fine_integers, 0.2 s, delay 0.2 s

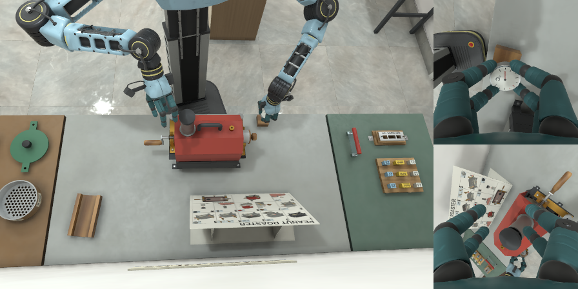R 477 -223 1215, 53 2 -85, -82 -25 -52, 52, tips 19 -34 131, 19 34 131, -19 34 131, -19 -34 130. L 432 210 898, 0 0 -100, 100 -2 0, 16, tips 19 12 129, 19 -20 130, -19 -15 129, -19 18 130. Base. Camera 881 -247 2026, -31 17 -93, 30 95 8
47728,-22335,121453,-21589,16564,-5989,5248,1878,-3431,13092,1857,3436,13078,-1857,3421,13081,-1857,-3394,13046,43247,21045,89785,22472,21949,27,1576,1947,1220,12852,1857,-1975,13016,-1857,-1495,12861,-1857,1774,13046,0,0,0

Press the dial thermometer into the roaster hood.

47745,-22328,121445,-21589,16564,-5992,5267,1928,-3451,13046,1857,3428,13076,-1857,3498,13084,-1857,-3463,13049,43263,21032,90308,22490,21960,-13,86,1871,-45,12285,1857,988,11532,-1857,587,11862,-1857,-1040,11543,-1,-7,-1
